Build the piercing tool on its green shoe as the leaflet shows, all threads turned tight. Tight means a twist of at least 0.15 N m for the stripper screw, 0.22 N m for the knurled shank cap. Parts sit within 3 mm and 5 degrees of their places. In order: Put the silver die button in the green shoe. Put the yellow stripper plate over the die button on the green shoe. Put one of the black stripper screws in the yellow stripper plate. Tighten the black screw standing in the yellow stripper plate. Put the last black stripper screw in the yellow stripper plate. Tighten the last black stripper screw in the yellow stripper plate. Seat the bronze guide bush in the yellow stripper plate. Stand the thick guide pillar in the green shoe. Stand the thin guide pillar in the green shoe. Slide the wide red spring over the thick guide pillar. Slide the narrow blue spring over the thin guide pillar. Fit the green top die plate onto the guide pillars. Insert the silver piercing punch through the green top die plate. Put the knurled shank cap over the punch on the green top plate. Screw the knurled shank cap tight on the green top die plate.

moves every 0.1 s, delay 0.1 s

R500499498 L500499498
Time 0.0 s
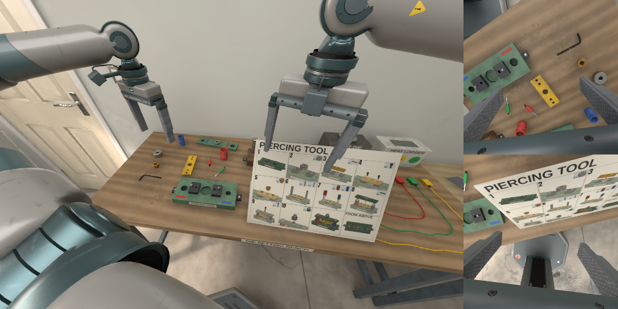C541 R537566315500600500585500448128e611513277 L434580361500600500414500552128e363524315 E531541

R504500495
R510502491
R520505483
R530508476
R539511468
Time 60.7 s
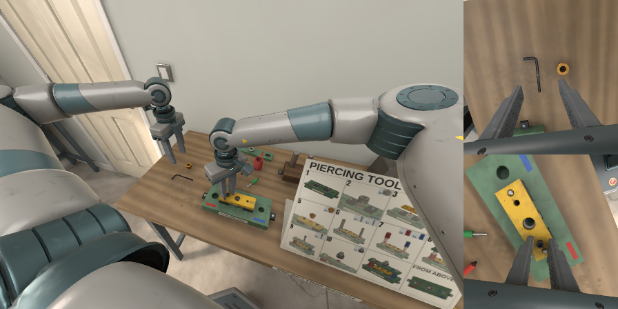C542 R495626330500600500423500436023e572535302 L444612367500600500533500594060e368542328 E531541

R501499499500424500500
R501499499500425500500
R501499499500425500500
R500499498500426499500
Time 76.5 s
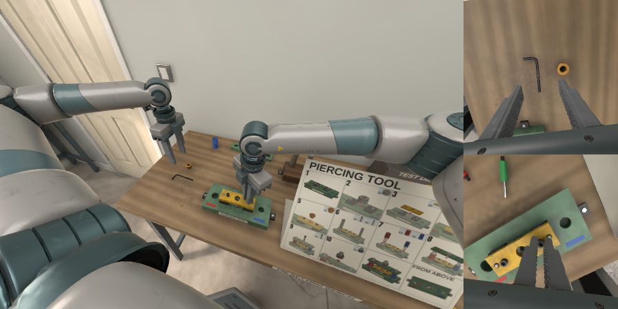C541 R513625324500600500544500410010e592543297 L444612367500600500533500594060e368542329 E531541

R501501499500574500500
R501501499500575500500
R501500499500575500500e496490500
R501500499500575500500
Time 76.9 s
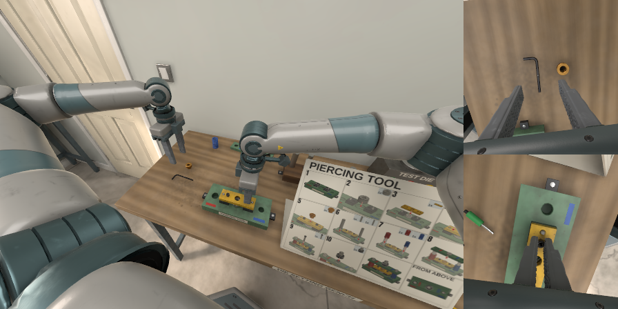C541 R513625324500600500464500407010e592541297 L444612367500600500533500594060e368542329 E531541

R501500499500574500500
R501500499500574500500
R501500499500574500500
R501500499500574500500
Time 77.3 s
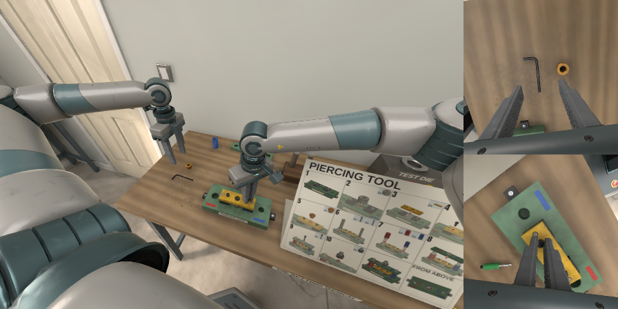C541 R513626324500600500407500463010e591537297 L444612367500600500533500594060e368542329 E531541

R501500499500573500500
R501500499500573500500e494486499
R501500499500573500500
R501500499500574500500
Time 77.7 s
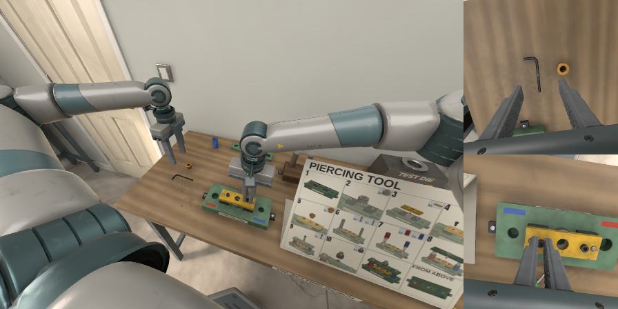C541 R513626324500600500410500543010e590534296 L444612367500600500533500594060e368542329 E531541

R501500499500574500500
R501500499500574500500
R501500499500570500500
R501500499500551500500
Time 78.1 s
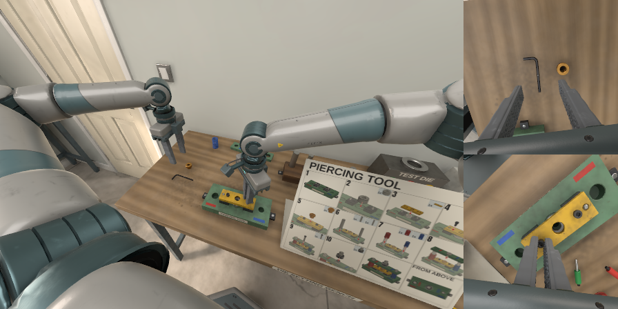C541 R513626324500600500471500596010e588529296 L444612367500600500533500594060e368542329 E531541

hold
hold
hold
hold
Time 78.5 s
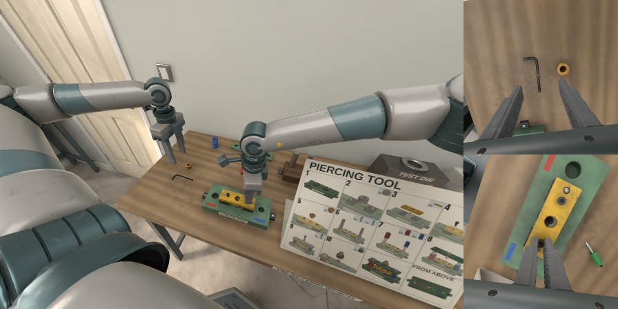C541 R513626324500600500505500600010e587526295 L444612367500600500533500594060e368542329 E531541

hold
R501500499500500499513
hold
hold
hold
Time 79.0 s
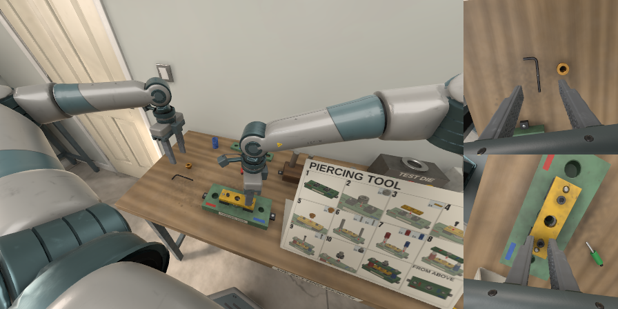C541 R513626324500600500506500600023e587526295 L444612367500600500533500594060e368542328 E531541

R500499498500486500500
R500499498500463500500
R500499498500441501500
R500499499500429501500
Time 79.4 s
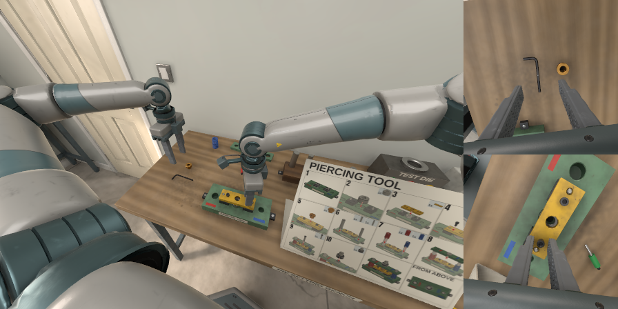C541 R513626324501600500492500600023e587527295 L444612367500600500533500594060e368542328 E531541

R500499499500424500500
R500499499500423500500
R500499499500423500500
R500499499500424500500e502512502
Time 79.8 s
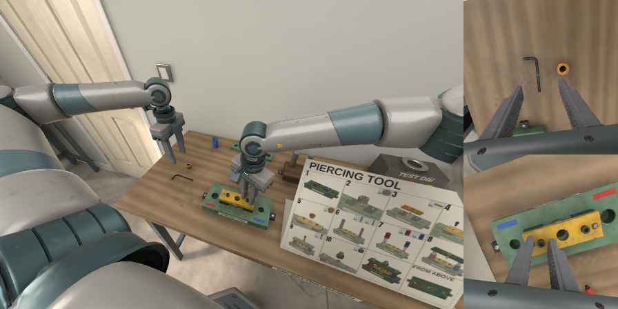C542 R513626324500600500422500563023e589532296 L444612367500600500533500594060e367542328 E531541

R500499499501425500500
R500499498500425500500
R500499498500426500500
R500499499500426500500
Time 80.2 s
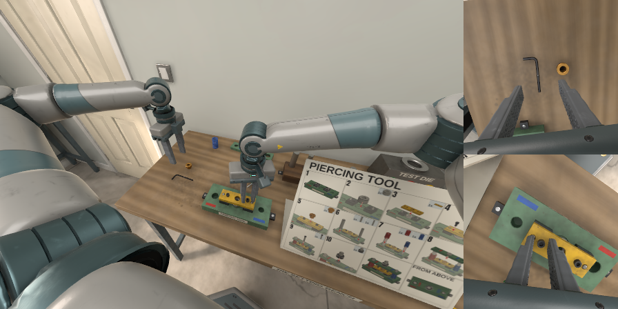C542 R513626324500600500401500483023e590536296 L444612367500600500533500594060e367542328 E531541

R501499499500426500500
R501499498500426500500
R500499498500426500500
R500499499500426500500e501508501
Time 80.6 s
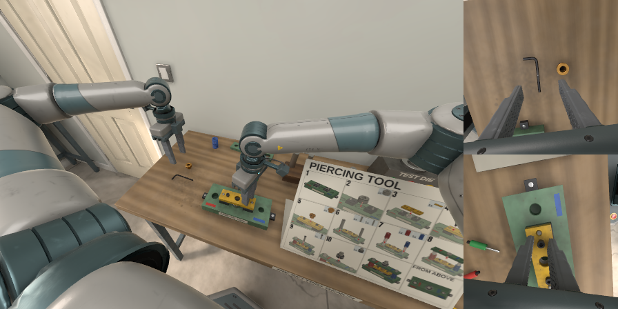C542 R513626324500600500446500416023e591540297 L444612367500600500533500594060e367542328 E531541

R500499499500426500500
R501499499500426500500
R501499499500426500500
R501499499500426500500
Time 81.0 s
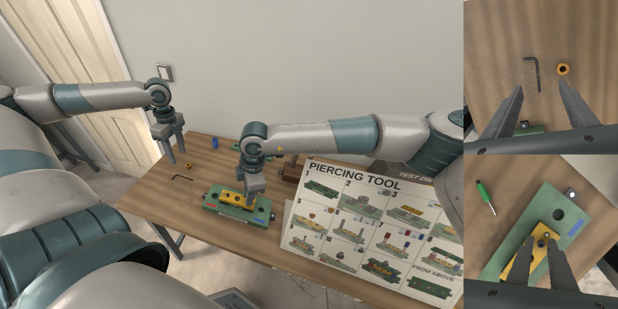C542 R513626324500600500526500403023e592542297 L444612367500600500533500594060e368542328 E531541

R500499499500426500500
R500499498500426500500
R500499498500425500500
R500499498500425500500e498503501
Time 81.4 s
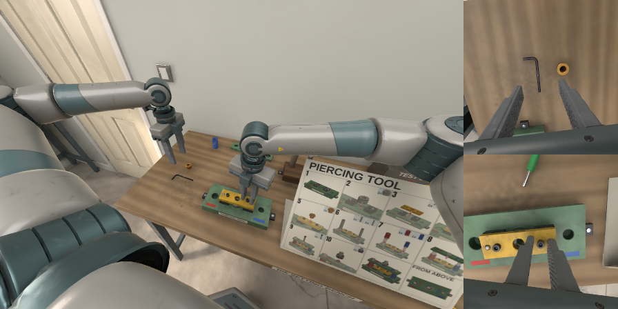C542 R513626324500600500589500454023e593545297 L444612367500600500533500594060e367542328 E531541

R500499499500426500500
R500499499500441500500
R500499499500463500500
hold
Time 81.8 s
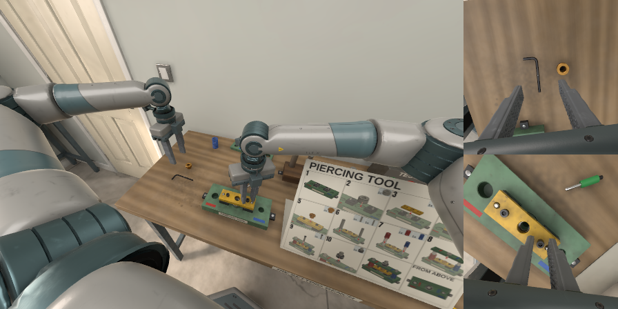C542 R513625324500600500595500532023e593546297 L444612367500600500533500594060e367542328 E531541

hold
hold
hold
R501499498500500500477
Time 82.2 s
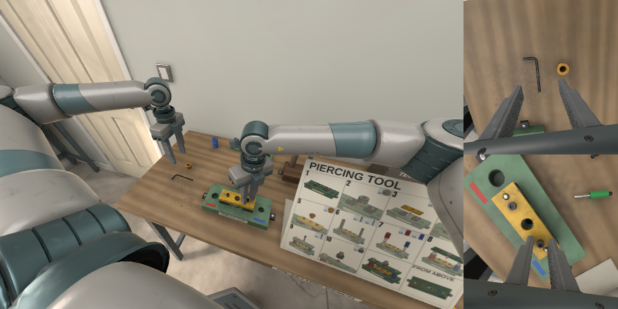C542 R513625324500600500589500545023e593547297 L444612367500600500533500594060e367542328 E531541

hold
hold
hold
R501499499501505500500
R501499499501525499500
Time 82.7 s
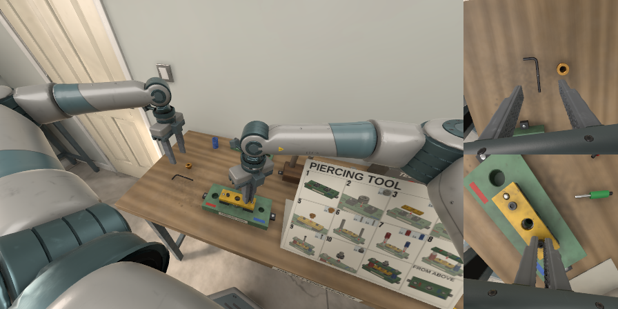C542 R513625324500600500589500546011e593547297 L444612367500600500533500594060e368542328 E531541

R501499499501548499500
R501499498500565499500
R501499498500572500500
R501499498500573500500
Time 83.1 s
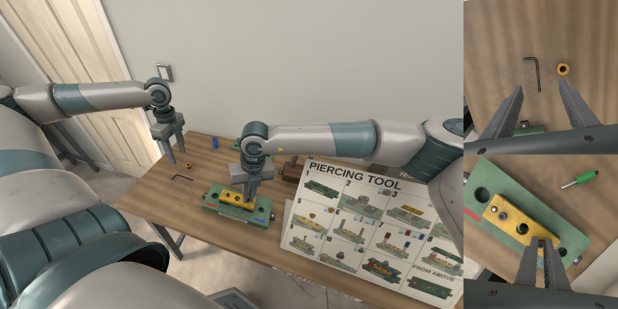C542 R513625324500600500600500507011e593546297 L444612367500600500533500594060e368542328 E531541

R501499498500574500500
R501499498500574500500e497491500
R501500498500574500500
R501500498501574500500
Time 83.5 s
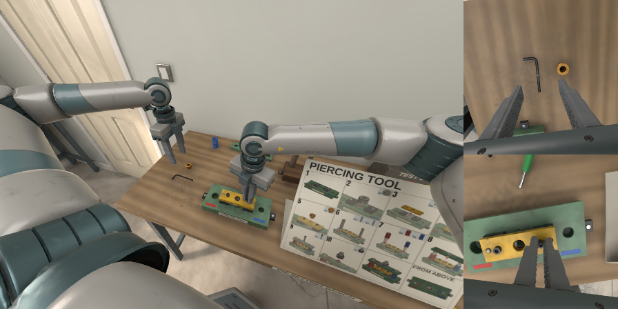C542 R513625324500600500573500431011e593544297 L444612367500600500533500594060e368542328 E531541

R501500498500574500500
R501500498500575500500
R500500498500575500500
R500500498501575500500
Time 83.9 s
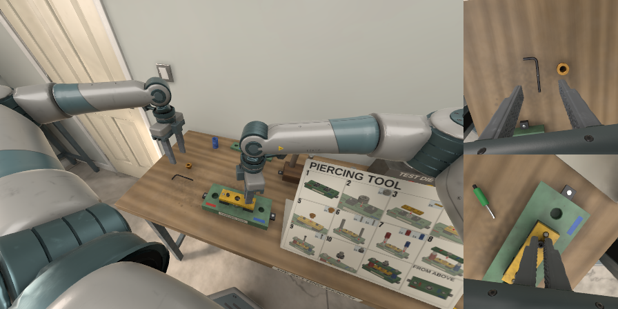C542 R513625324500600500498500400011e592541297 L444612367500600500533500594060e368542328 E531541

R500500498501574500500
R500500498501574500500e496491500
R500500498500574500500
R500500498500574500500
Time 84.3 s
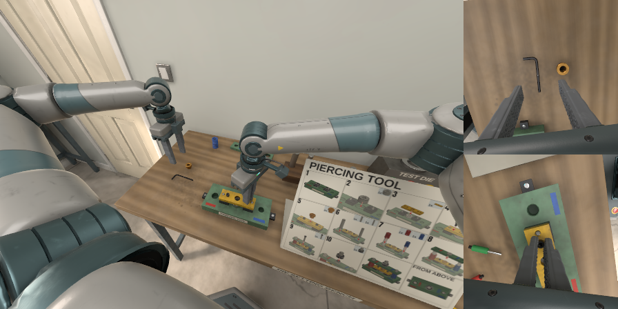C542 R513625324500600500425500434011e591539297 L444612367500600500533500594060e367542328 E531541

R500500498500574500500
R500500498500575500500
R500500499500576500500e494488500
R500500499501577500500
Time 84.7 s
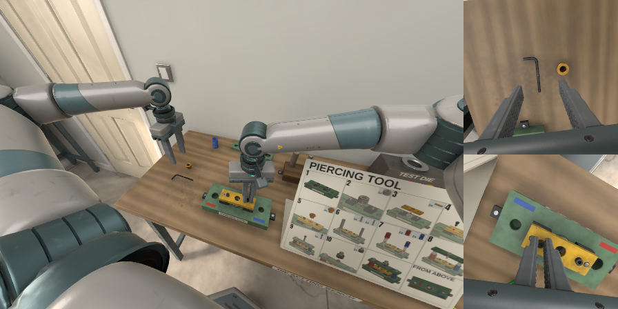C542 R513625324500600500401500511011e590536296 L444612367500600500533500594060e368542328 E531541

R500500499501577500500
R500500499501578500500
R500500499500578500500
R500500499500571500500
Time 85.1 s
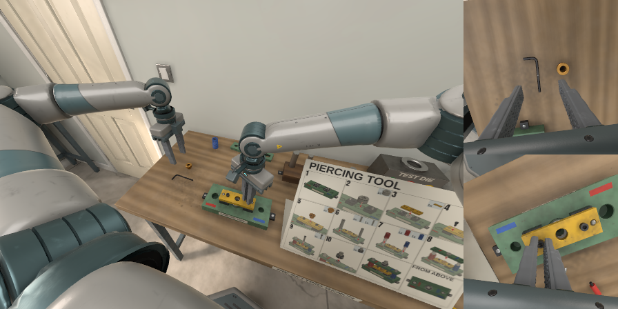C541 R513626324500600500444500583011e589531296 L444612367500600500533500594060e368542329 E531541

R500500499500549500500
hold
R500500499501509500500
hold
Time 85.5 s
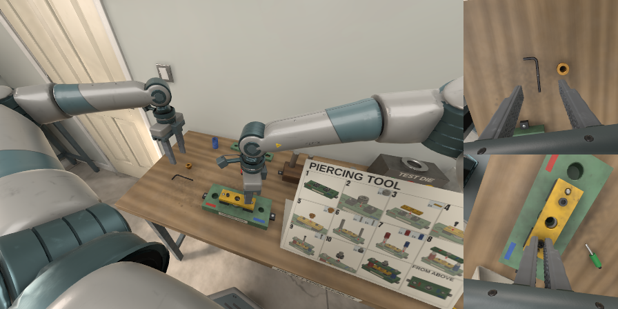C541 R513626324500600500504500600011e587528296 L444612367500600500533500594060e368542329 E531541

hold
hold
R500500499500499500513
hold
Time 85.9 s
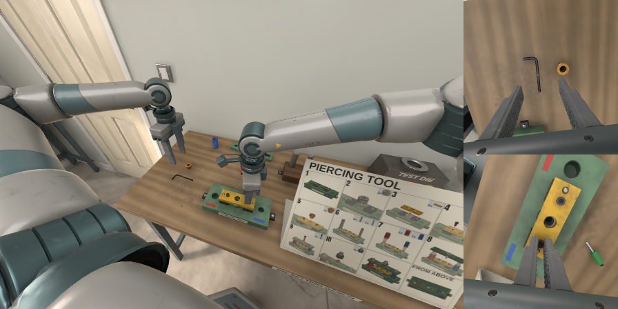C541 R513626324500600500507500600011e587528296 L444612367500600500533500594060e367542328 E531541

hold
R501499499500483500500
R501499498500459500500
R501499498500438500500
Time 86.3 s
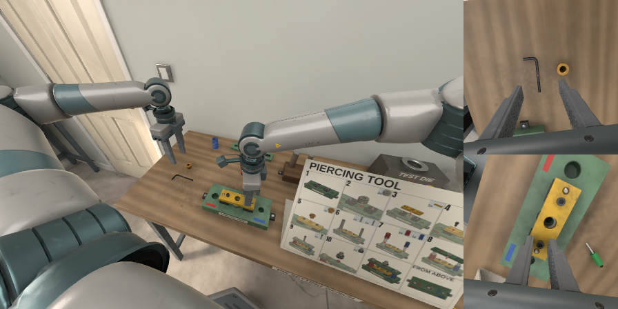C542 R513626324501600500503500600024e587528296 L444612367500600500533500594060e368542328 E531541

R500499498500427500500e504514502
R500499498500423500500
R500499498500422500500
R501499498500423500500
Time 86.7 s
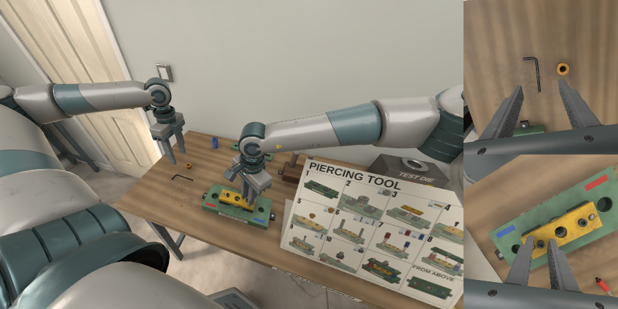C542 R513626324501600500435500576024e589532296 L444612367500600500533500594060e367542328 E531541

R501499499500424500500
R501499499500425500500
R500499499500426500500e502509501
R500499499500426500500
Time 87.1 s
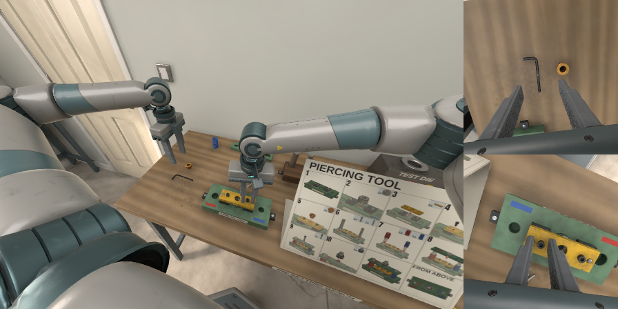C542 R513626324501600500400501501024e590537297 L444612367500600500533500594060e367542328 E531541

R501499498500426500500
R501499498500426500500
R501499499500426500500
R500499499500426500500
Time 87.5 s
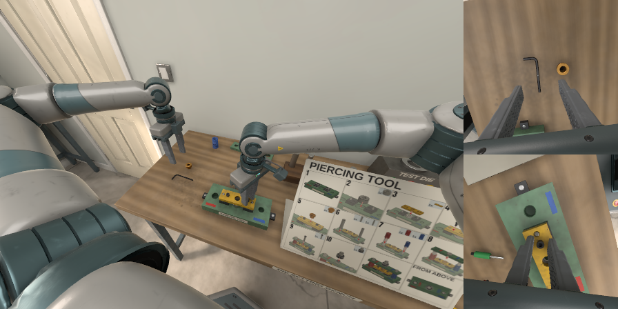C542 R513626324500600500432500427024e592539297 L444612367500600500533500594060e368542328 E531541

R500499499500426500500
R500499499500426500500
R501499499500426499500e500506501
R501499499500426499500
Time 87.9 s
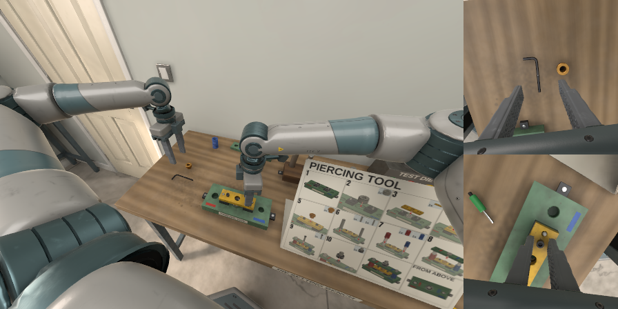C542 R513626324500600500508500400024e592543297 L444612367500600500533500594060e367542328 E531541

R500499499500426499500
R500499499500426500500
R500499499500426500500
R501499499500426500500
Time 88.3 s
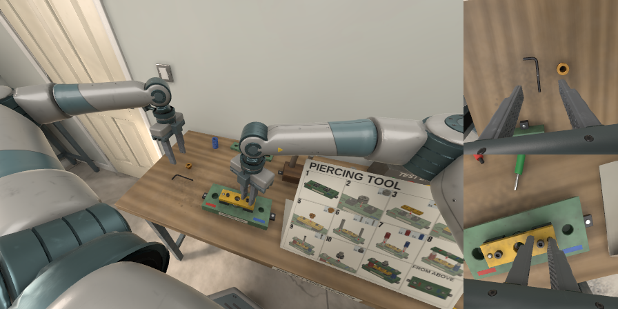C541 R513626324500600501579500439024e592545297 L444612367500600500533500594060e368542328 E531541

R500499498500425499500
R500499498500427499500
R500499498500444499500
R500499499500467500500
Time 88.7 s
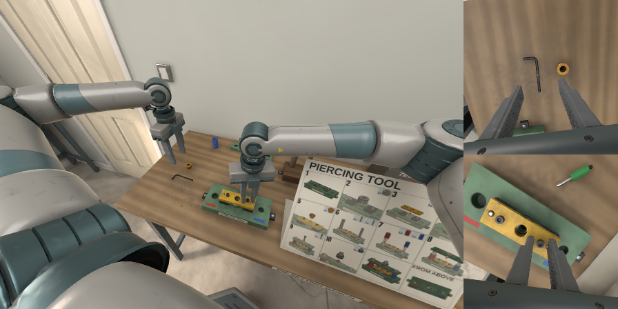C542 R513626324500600501598500517024e593547297 L444612367500600500533500594060e367542328 E531541

hold
hold
hold
hold
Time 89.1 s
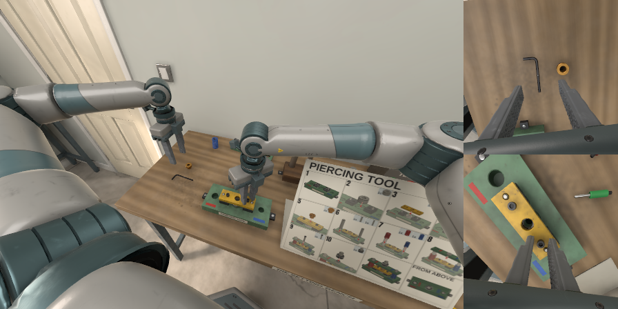C542 R513626324500600500589500545024e593548297 L444612367500600500533500594060e367542328 E531541

R501499498500500500477
hold
hold
hold
R501499498500509500500e496496501
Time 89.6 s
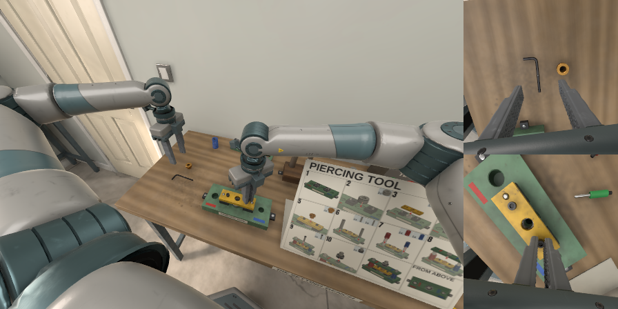C542 R513626324500600500589500545011e593548297 L444612367500600500533500594060e368542328 E531541

R501500498500532500500
R501500498500554500500
R501500498500568500500
R501500498500573500500
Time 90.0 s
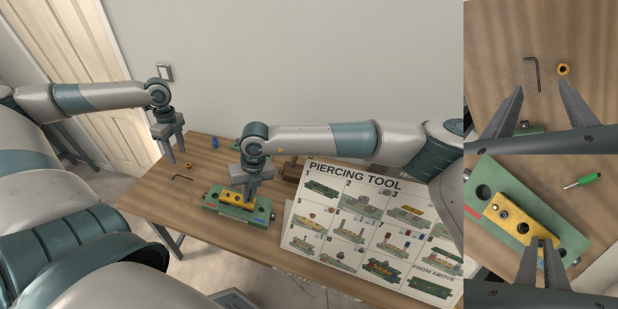C542 R513626324500600500599500511010e593546297 L444612367500600500533500594060e368542328 E531541

R501500498500574500500
R501500498500575500500
R501500498500575500500e498493500
R501500498500575500500
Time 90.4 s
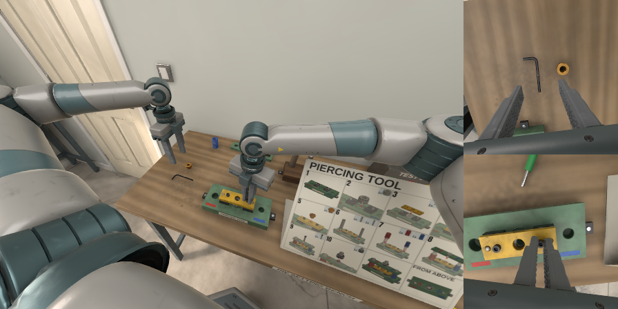C542 R513626324500600500575500434011e593545297 L444612367500600500533500594060e368542328 E531541

R501500498500574500500
R501500498500574500500
R501500498500574500500
R501500498500575500500e496490500
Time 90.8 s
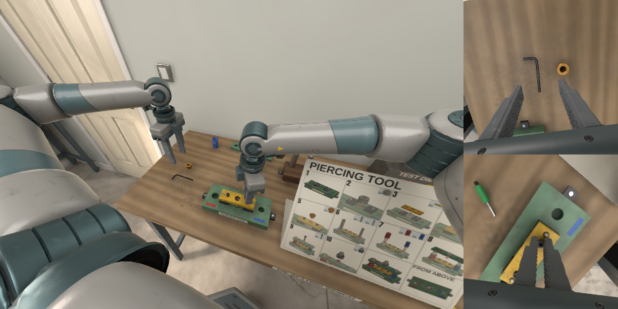C542 R513626324500600500503500400011e592542297 L444612367500600500533500594060e368542328 E531541

R501500498500575500500
R501500498500575500500
R501500498500574500500
R501500498500574499500
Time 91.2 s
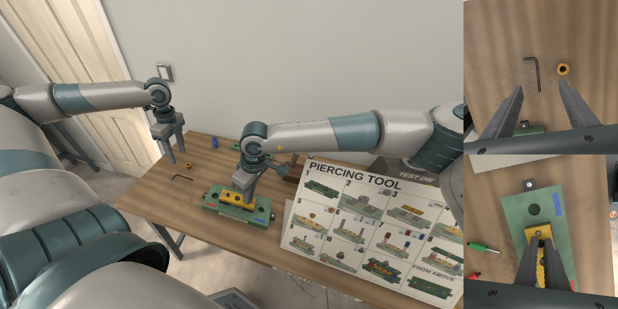C542 R513626324500600500428500431011e592539297 L444612367500600500533500594060e368542328 E531541

R501500498500575499500
R501501498500576499500
R501501498501577499500
R501501498501578499500
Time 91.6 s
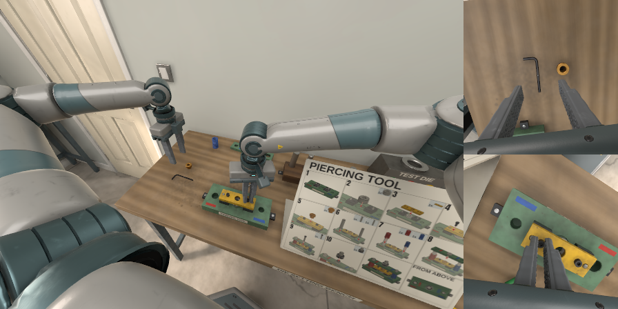C541 R513626324500600500400500507011e591536296 L444612367500600500533500594060e368542328 E531541

R501501498500578499500e492486500
R501501498500578500500
R501501498500578500500
R501501498500577500500
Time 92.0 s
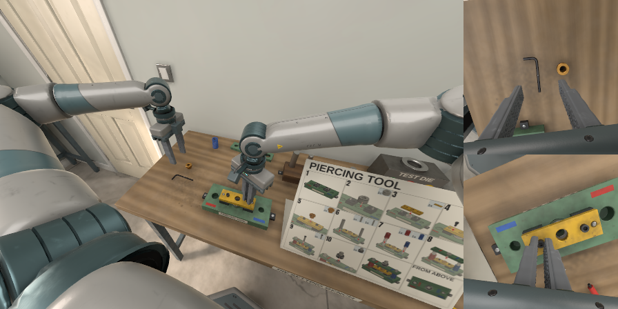C541 R513626324500600500441500581011e589532296 L444612367500600500533500594060e368542329 E531541

R501501498500562500500
R501501498500539500500
hold
hold
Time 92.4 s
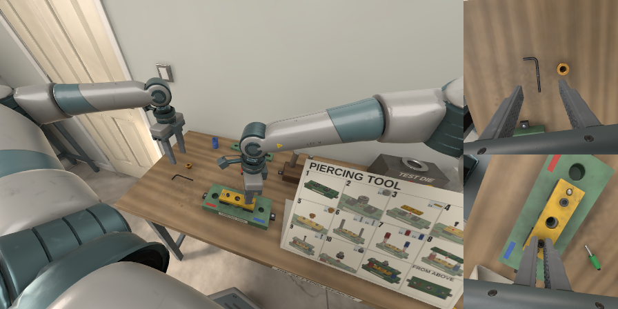C541 R513626324500600500502500600011e588528296 L444612367500600500533500594060e368542329 E531541

hold
hold
R500501498500500499513
hold
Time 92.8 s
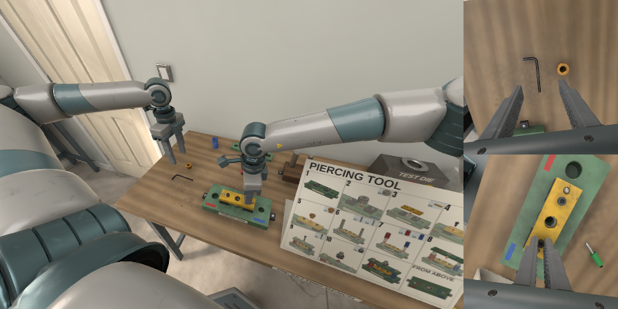C541 R513626324500600500504500600010e587528295 L444612367500600500533500594060e368542328 E531541

hold
R500499499
R500498499500494500500
R500498499500473501500
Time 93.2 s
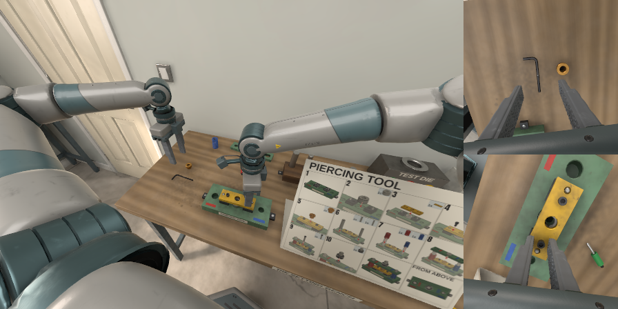C542 R513627324501600500504500600023e587528296 L444612367500600500533500594060e368542328 E531541

R500499498500450501500
R501499498500432500500
R501500498500425500500
R501499499500423500500
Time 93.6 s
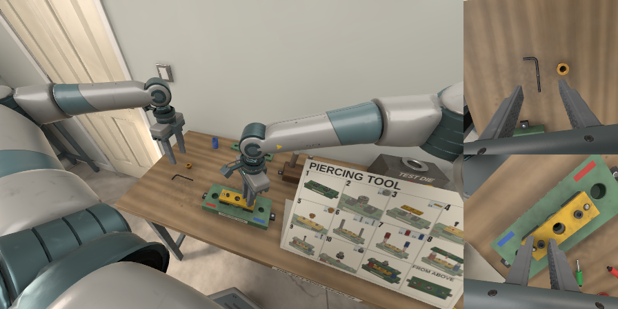C542 R513626324500600500453500588024e588531296 L444612367500600500533500594060e367542328 E531541

R500499499500423500500
R500499499500424500500
R500499499500425500500e500511502
R500500498500425500500
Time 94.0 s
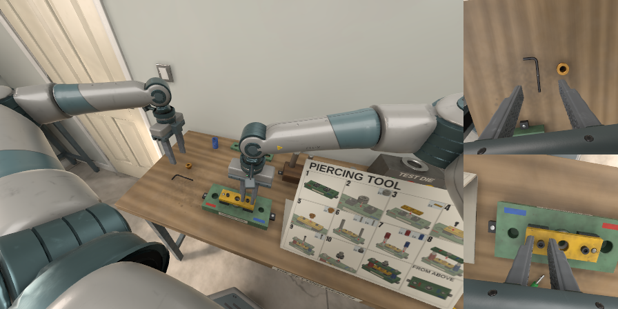C542 R513626324500600500402500522024e590535296 L444612367500600500533500594060e367542328 E531541

R500499499500425500500
R500499498500425500500
R501499499500426500500
R501499498500426500500
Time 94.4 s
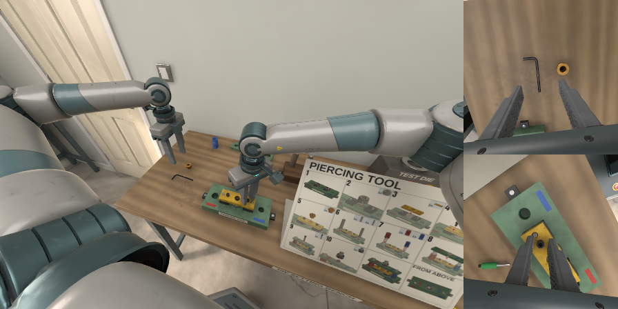C542 R513626324501600500418501442024e591538297 L444612367500600500533500594060e368542328 E531541

R501499499500426500500
R500499499500426500500
R500499499499426500500e500507501
R500499499499426500500
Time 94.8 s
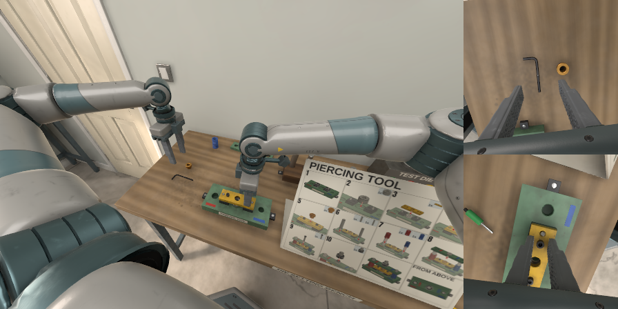C542 R513626324500600500488500401024e592542297 L444612367500600500533500594060e367542328 E531541

R501499499500426500500
R500499498500426500500
R500499498500426500500
R500499498500426500500
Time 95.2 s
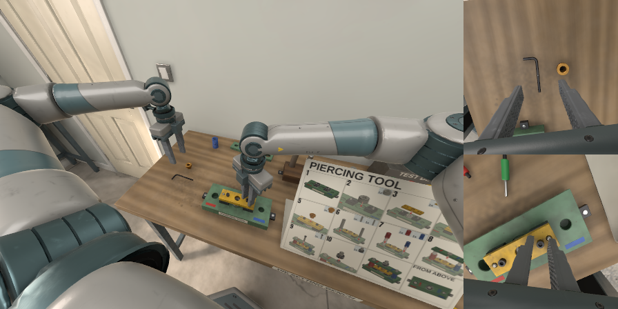C542 R513626324500600500565500424024e592544297 L444612367500600500533500594060e367542328 E531541

R501499499500426500500
R501499499500426500500e499505501
R500499499500426500500
R500499498500433500500
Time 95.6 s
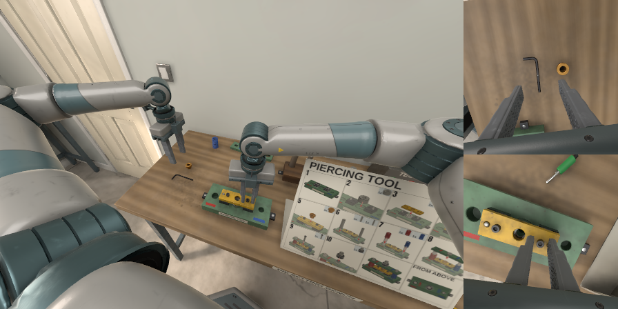C542 R513626324500600500600500496024e593546297 L444612367500600500533500594060e367542328 E531541

R500499498500453500500
hold
hold
hold
